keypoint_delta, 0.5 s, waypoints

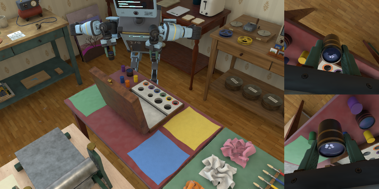R -280 959 1522, 10 94 -34, 96 -1 26, 48. L 47 961 1476, -1 100 0, 88 1 -48, 35. Base. Camera 1126, -3 67 74, 100 4 0

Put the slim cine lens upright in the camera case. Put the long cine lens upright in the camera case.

R500499500507501502493501498 L500500500494499503506499496 B532580446
